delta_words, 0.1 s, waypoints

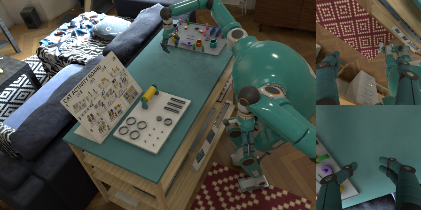R -60 1009 1437, 2 100 -1, -80 1 -59, 50, tips 0 -34 145, 12 33 147, -12 33 147. L 204 916 648, 0 100 0, -8 0 100, 126, tips 0 75 145, 12 -74 147, -12 -74 147. Base. Camera 1923, -11 72 69, 99 14 0

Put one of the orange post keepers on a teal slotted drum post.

R right 10 up 20 away 20 open 1t500500500i500499500m500501500 L down 1 B499500500
